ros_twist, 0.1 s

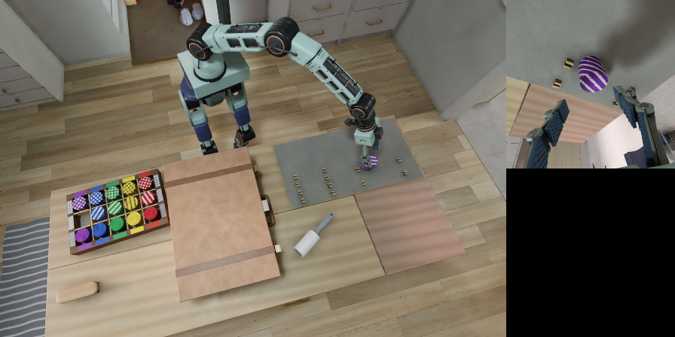R 688 444 126, 41 28 -87, -56 83 0, 78. Base. Camera 888 -196 1116, -34 16 -93, 44 90 -1

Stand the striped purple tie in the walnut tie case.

twist: {linear: {x: 0.007, y: 0.040, z: -0.045}, angular: {x: 0.00, y: 0.00, z: 0.00}}
gripper: {position: 0.078}
cmd_vel: {linear: {x: 0.000, y: 0.000}, angular: {z: 0.00}}
